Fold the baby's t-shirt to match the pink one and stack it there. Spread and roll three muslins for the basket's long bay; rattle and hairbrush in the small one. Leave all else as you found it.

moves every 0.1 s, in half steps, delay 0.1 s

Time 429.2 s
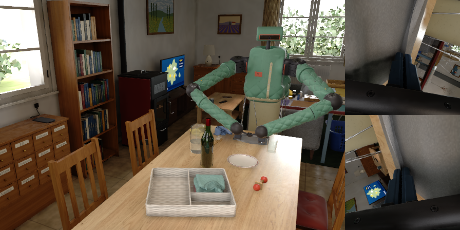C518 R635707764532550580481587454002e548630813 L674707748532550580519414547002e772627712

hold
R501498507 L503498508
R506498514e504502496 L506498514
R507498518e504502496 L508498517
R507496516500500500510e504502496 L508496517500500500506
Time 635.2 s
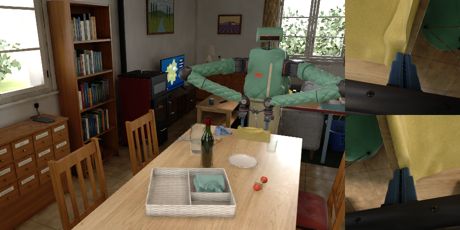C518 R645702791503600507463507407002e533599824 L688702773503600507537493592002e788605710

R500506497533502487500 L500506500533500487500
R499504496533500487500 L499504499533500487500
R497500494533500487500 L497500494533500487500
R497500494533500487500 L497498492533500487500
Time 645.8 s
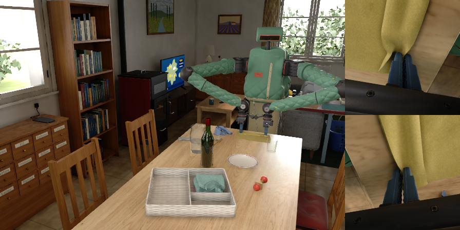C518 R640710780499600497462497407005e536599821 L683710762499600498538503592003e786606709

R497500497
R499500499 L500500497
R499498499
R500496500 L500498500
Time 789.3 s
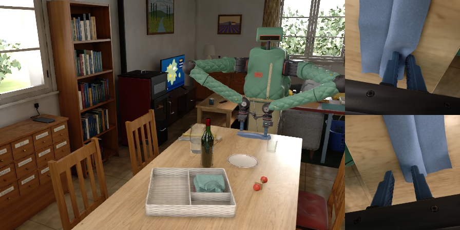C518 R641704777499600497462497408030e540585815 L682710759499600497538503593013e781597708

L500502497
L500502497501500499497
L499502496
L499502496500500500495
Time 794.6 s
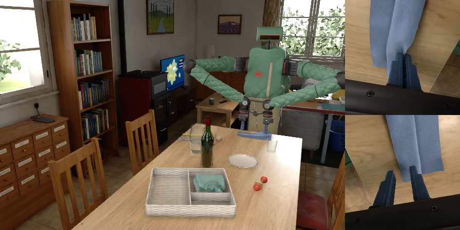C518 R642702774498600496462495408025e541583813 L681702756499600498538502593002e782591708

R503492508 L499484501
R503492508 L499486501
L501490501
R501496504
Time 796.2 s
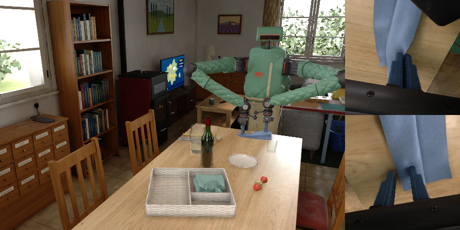C518 R642710773498600495462495408024e542590811 L681699756499600498538502593002e783589708

R499500496
R499500499500500500495
R499500499
R499502499500500500494
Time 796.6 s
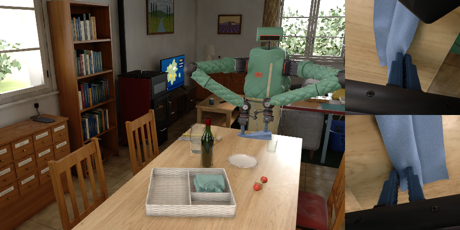C518 R642710772498600495462495408016e543588810 L681699756499600498538502593002e783589708

R497502497
R497502497500500500495
R497502497
R497502494500500500495
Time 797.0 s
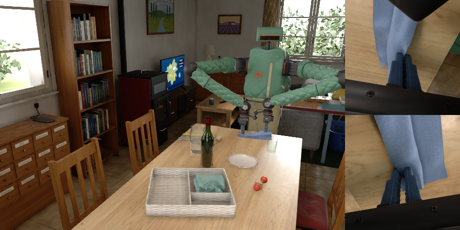C518 R642710771498600495462495408009e543588810 L681699756499600498538502593002e783589708

R497502494500500500495
R497504497
hold
R499502501
R500494503501500499500
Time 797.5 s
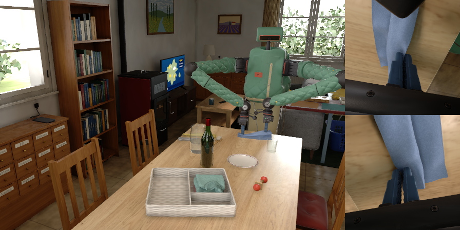C518 R641709770498600495462495407006e543588810 L681699756499600498538502593002e783589708

R501488504504500499500
R501490504504500499500
hold
hold
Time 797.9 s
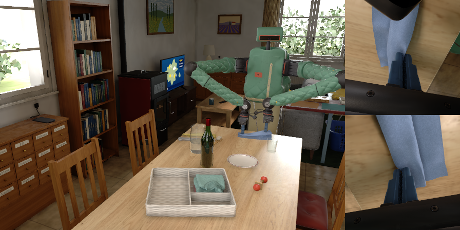C518 R642708770499600497462497407003e542587811 L681699756499600498538502593002e783589708

R501490518503500500500 L504524510501500499500e487514496
R503484531504500499500 L510546521504500499500
R508490540 L514538534
R516500544501500499500 L516514541
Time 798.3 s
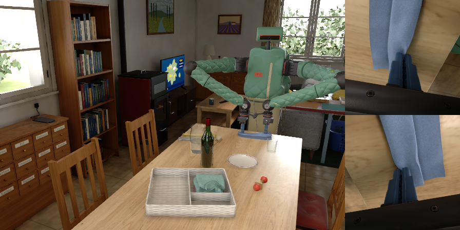C518 R642707773499600499462499407002e542586812 L682703757500600499538501593002e782592708

R520502551 L518502550
R520500548501500499500e504510496 L518498547501500499500
R510494527508500497500e503498497 L510494527510500496500
R500490503518500493500e501490499 L500490503518500493500e501498501
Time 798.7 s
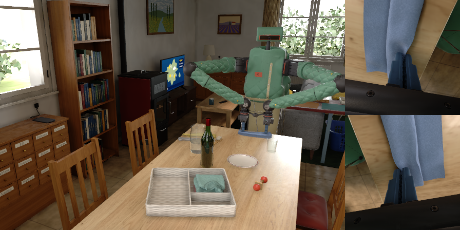C518 R645707783500600500462500407002e541588812 L685707767500600500538500593002e781596708

R496490490523500492500 L496488490521500490500e504488499
R496486487523500492500 L494486486523500492500e500484500
R494488486524500490500 L494488486524500490500e500494500
R494494486528500489500 L496494487528500489500e500508500
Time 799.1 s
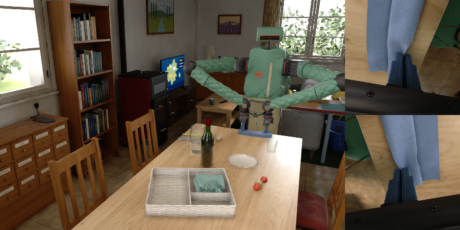C518 R645705782506599515463516408002e541585812 L685705766506599515537484591002e782593708

R493496487530500487500 L496496487530500487500
R494494486530500487500 L494494486530500487500
R493494484533500487500 L492494486533500487500
R496502487533500487500 L494502489533500487500
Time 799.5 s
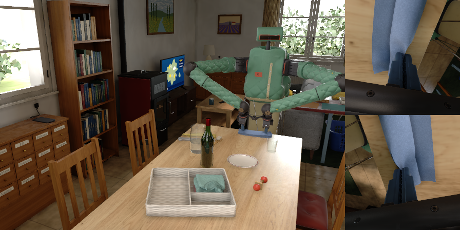C518 R644704779513594532465535413002e541588812 L684704763513594533535465587002e782595708

R496502487531500486500 L494502486533500487500
R494502489533500487500e516542482 L496502487531500486500e476534499
R494502489528500489500e518538479 L494502489528500489500e473530499
R496504490525500489500e517544483 L494504492527500490500
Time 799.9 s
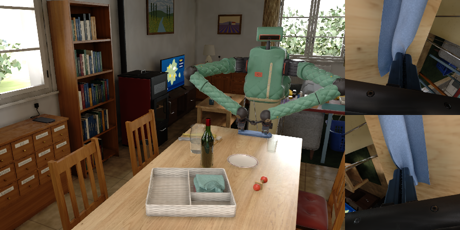C518 R642704775523579557470561427002e543596810 L682704759523579557530439573002e780602708

R496504490525500489500e521544479 L494504492527500490500
R496506490527500490500 L496504490524500490500
R494506489523500492500 L496508490521500490500
R496508490518500493500 L494508489518500493500
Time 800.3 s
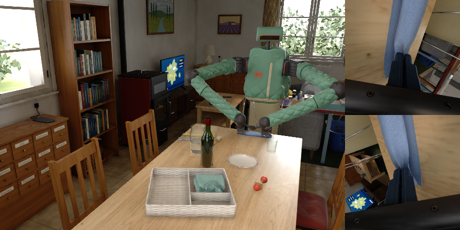C518 R641706773529565571476576440002e546603807 L681706756528565571525424560002e776608708

R497504494 L497504494510500496500
hold
R500496503500500500500
L500498503
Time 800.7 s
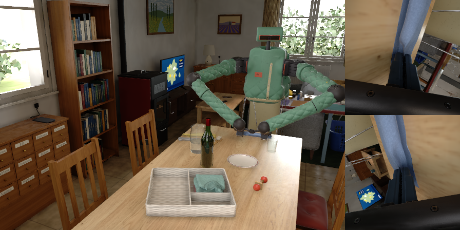C518 R640707771531558576478582447002e548607805 L680707755531557576522418553002e774612709

hold
hold
R500500500 L500498500
L500500500
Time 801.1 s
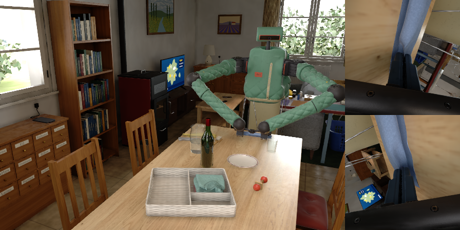C518 R640707771531557576479582447002e548608805 L680707755531558576522418553002e773612709

R499498501
hold
hold
hold
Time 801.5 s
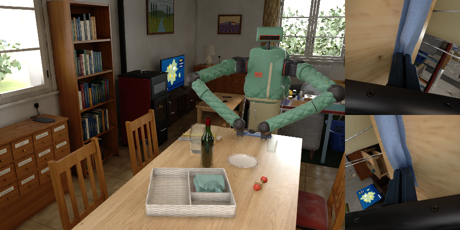C518 R640707771531557576479582447002e548608805 L680707754531558576522418553002e773612709

R499500499 L499498499
R499500496500500500506 L499498496500500500506
R500498497
R501494501500500500511 L500494503500500500508
R501492504 L501492504
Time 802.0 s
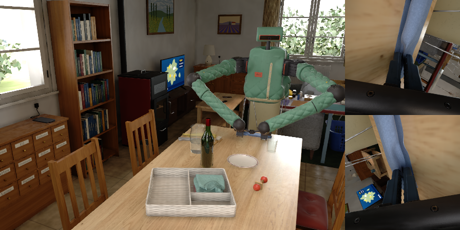C518 R640708770531557576479582447006e548608805 L680707754531558576522418553007e773612709

R500494503499500501505 L500496503500500500505
R497492494 L496492496497500500500
R494492489494500503504 L494492489493500501504
R493490484487500504500 L493490484487500504500
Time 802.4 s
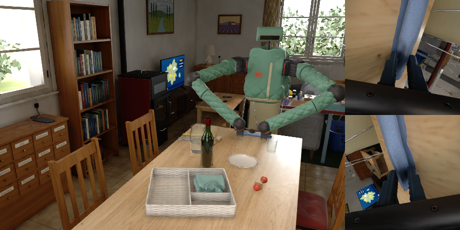C518 R640706770531558576478582447018e548607805 L680706754531558576522418553018e773612708

R493488484482500507503e500474497 L493488484482500507503e499474496
R497486494473500510500e496464501 L497486492475500511500e504466496
R501486501467500513500e489460508 L501486501469500514503e511462497
R501486507466500514500e487464513 L501486507466500514500
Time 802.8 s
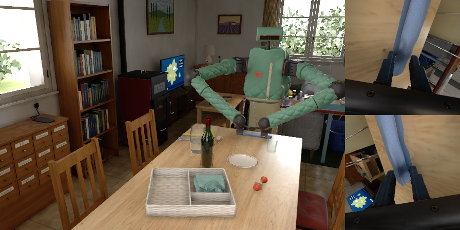C518 R639704766527569567474573436025e546601806 L679704750527568568526427563024e775606708

R503484506467500513505e489462511 L501484507467500513500
R501486504467500513500 L501486504467500513500
R500488506467500513509 L501488504467500513512
R504490507467500513500 L501490507467500513500
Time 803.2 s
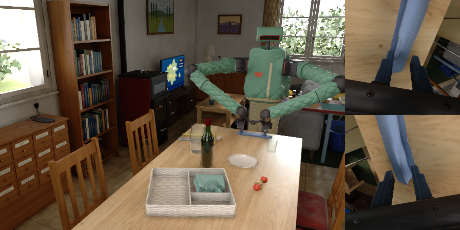C518 R639702767520585548468552421030e543591809 L679702751520585549532448579027e779597708

R506498511470500513509 L503498514469500511508
R506502514472500511500e501474499 L503500514472500511500
R507500513472500511509e504474496 L503500514472500511509
R508498514472500511500 L504500516472500511500
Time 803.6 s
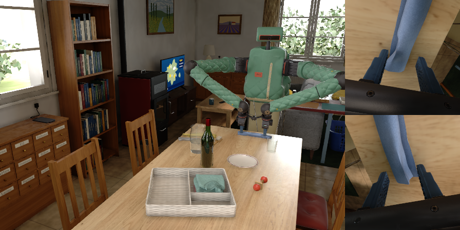C518 R640701769511595528464530412048e542584811 L679701753511595528536470588048e781590708

R508500514472500511509 L504502516472500511509
R506498511472500511500 L503496514472500511500
R507500513475500511500e500514500 L503498514473500510500e487496496
R506498508484500507500e496522504 L501498510484500507500e486498497
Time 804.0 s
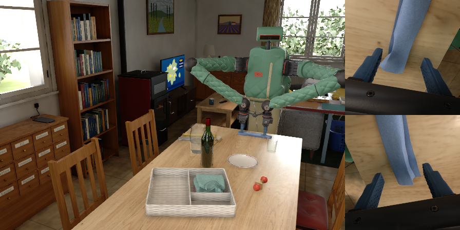C518 R641702772503600507463508408066e543580811 L680702756503600507538492592065e780588708

R501498504493500501500 L499498504494500503500
hold
hold
L503498503
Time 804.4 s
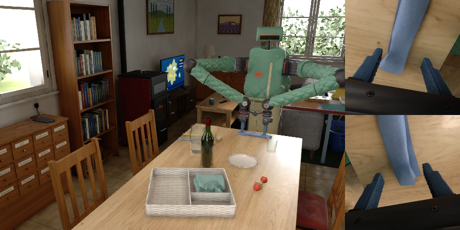C518 R642702772500600500462500407066e542582812 L680702757500600500538500593065e779587708

hold
R503496503
L503496506
hold
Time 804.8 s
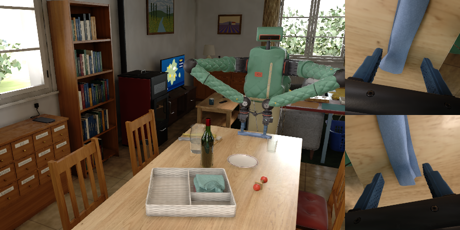C518 R642702772500600500463500407066e542582812 L680702757500600500538500593065e779587708

hold
hold
R503510500 L500512497
R506524497 L500524492
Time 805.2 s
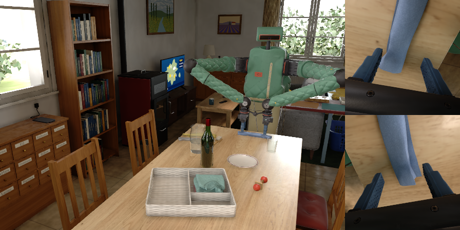C518 R642702772500600500463500407066e542582812 L681702757500600500538500593065e780587708

R507532496 L500532489
R507528496 L499528490
R504520499 L499520496
R501510501 L501510501
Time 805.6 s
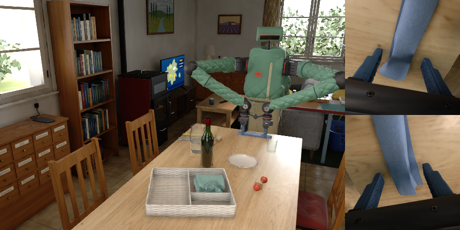C518 R643708771500600500462500407066e543587809 L680708755500600500538500593065e779591708

R501506504 L501506504
R503506503 L500504503
R501504501
L500500500
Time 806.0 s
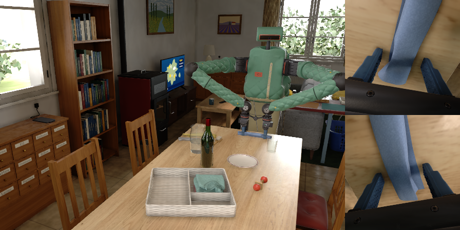C518 R644710771500600500462500407066e544589809 L680710755500600500538500593065e779593708

hold
R500496503500500500494 L501498501500500500494
hold
hold
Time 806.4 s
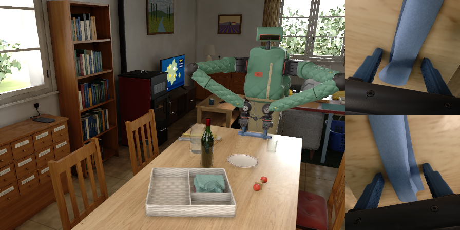C518 R644710771500600500462500407066e544589809 L680710755500600500538500593065e779593708

hold
R500498500500500500493 L500498503500500500493
hold
hold
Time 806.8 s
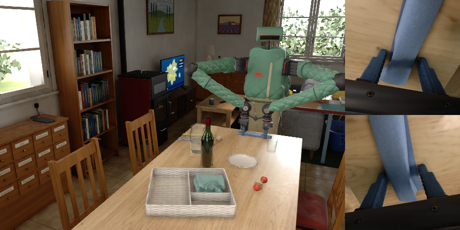C518 R644710771500600500462500407053e544589809 L681710755500600500538500593053e779593708

hold
R500498503500500500494 L499498501500500500494
hold
hold
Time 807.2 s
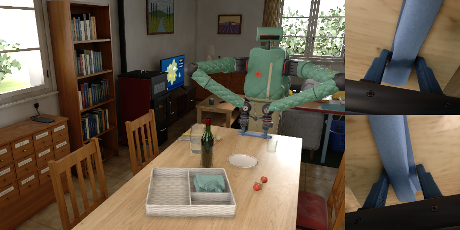C518 R644710771500600500462500407047e544589809 L680711755500600501538500593046e779593708

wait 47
R501498501499500501493 L501496501497500500493
hold
R500498503500500500500 L500498503500500500500
R500498503
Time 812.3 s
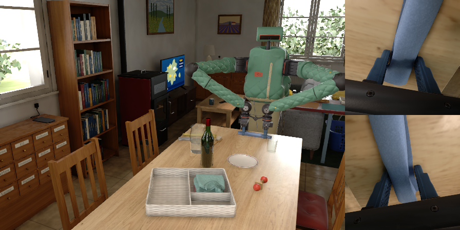C518 R644710771500600500463499407040e544589809 L680710755500600499538501593039e779593708

hold
hold
R500498503500500500494 L501498501500500500494
hold
R500498503500500500497 L500498503500500500497
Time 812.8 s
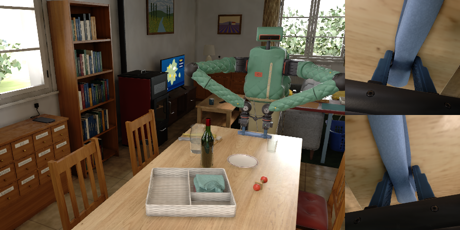C518 R644710771500600500462500407034e544589809 L680711755500600500538500593034e779593708

L500496503500500500490
R501498501500500500496 L500496503500500500496
hold
hold
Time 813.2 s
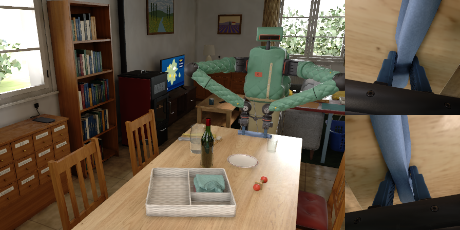C518 R644710771500600500462500407027e544589809 L680710755500600500537500593024e779593708

hold
hold
hold
R500498503500500500493 L501498501500500500493
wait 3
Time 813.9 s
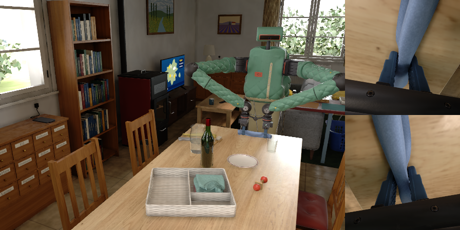C518 R644710771500600500462500407020e544589809 L681710755500600500537500593020e779593708

R501496501500500500496 L499498501499500499496
hold
R499498501
hold
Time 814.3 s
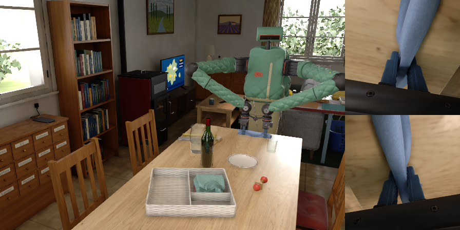C518 R644710771500600500462500407016e544589809 L680710755500600500538500593016e778593707

R500498503500500500496 L501498501500500500496
hold
hold
hold
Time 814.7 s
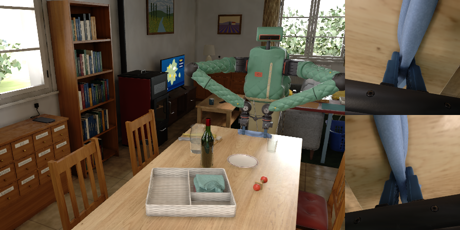C518 R644710771500600500462500407013e544589809 L680710755500600500537500593013e779593708

R501498501499500501497 L500498503499500501497
R501498501499500501505e504496493 L500498503499500501497
L500498503500500500497
hold
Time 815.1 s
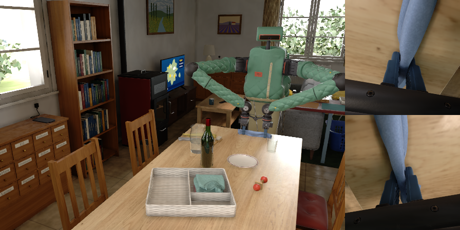C518 R644710771500600500462500407011e544588808 L680710755500600500538501593012e779593708

hold
R499498501500500500492 L501496501500500500496
hold
R500498503500500500504
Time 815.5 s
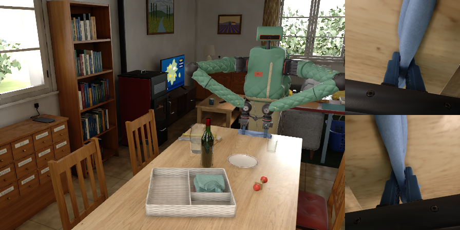C518 R644710771500600500463500407011e544588808 L680710755500600500537500593011e779593708

R500498503500500500490 L500498503500500500490
hold
hold
hold
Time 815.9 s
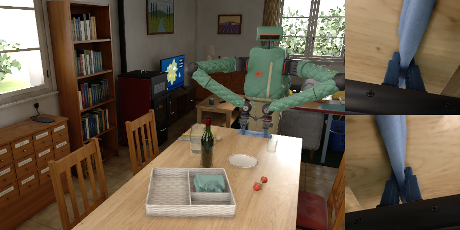C518 R644710771500600500462500407011e544588808 L680710755500600500537500593011e779593708

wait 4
L499498501
hold
hold
hold
R501496501 L499496501
R501492501 L499492501
R500480503 L500480503
R499468501 L501468504
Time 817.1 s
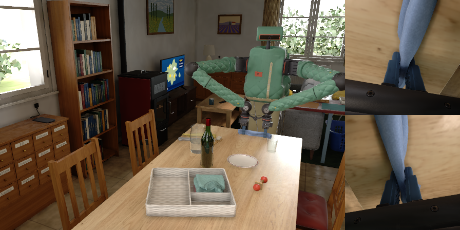C518 R644710771500600500463500407010e544588808 L680710755500600500537500593011e779593707

R500460500 L501460504
R500460500 L503460506e501474501
R500462500e499478504 L503460506
R499464501e499476504 L501464504
